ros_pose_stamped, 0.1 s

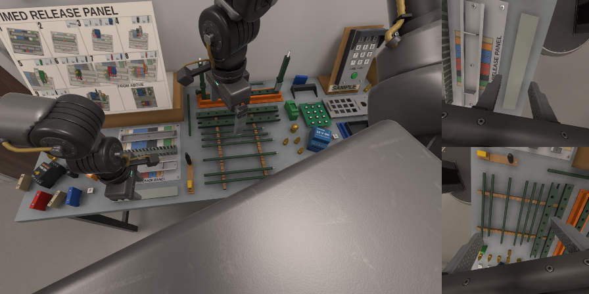R 381 -176 1013, 0 0 -100, 100 6 0, 110. L 360 115 854, -1 0 -100, -93 36 1, 44. Base. Camera 109 -29 1393, 43 -21 -88, -44 -90 0
right_pose: {position: {x: 0.3808, y: -0.1762, z: 1.0130}, orientation: {x: -0.687, y: -0.727, z: 0.000, w: 0.002}}
right_gripper: {position: 0.1100}
left_pose: {position: {x: 0.3604, y: 0.1150, z: 0.8537}, orientation: {x: 0.566, y: -0.825, z: -0.004, w: 0.001}}
left_gripper: {position: 0.0440}
base: {forward: 0.0000, left: 0.0000, turn_left: 0.000}

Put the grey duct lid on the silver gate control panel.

right_pose: {position: {x: 0.3829, y: -0.1905, z: 1.0088}, orientation: {x: -0.792, y: -0.610, z: -0.001, w: 0.002}}
left_pose: {position: {x: 0.3601, y: 0.1141, z: 0.8276}, orientation: {x: 0.573, y: -0.819, z: -0.001, w: 0.000}}
